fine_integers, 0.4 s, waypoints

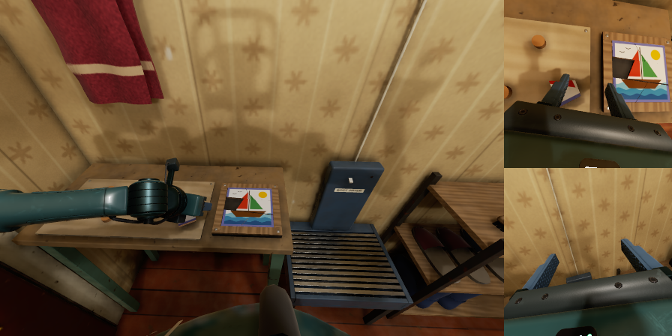R 360 -427 1266, 99 -12 -7, -12 -99 9, 110. L 451 201 858, 60 -7 -80, -11 -99 1, 64. Base. Head 6 40. Camera 114 8 1291, 76 8 -64, 10 -100 0
35966,-42717,126552,21977,-439,20387,11000,45108,20092,85753,29318,-1571,9886,6370,0,0,0,992,6990

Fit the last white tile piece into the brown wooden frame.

35969,-42717,126544,21977,-438,20387,11000,44565,23579,84448,30456,6253,10124,6370,-8,5,1,971,6989
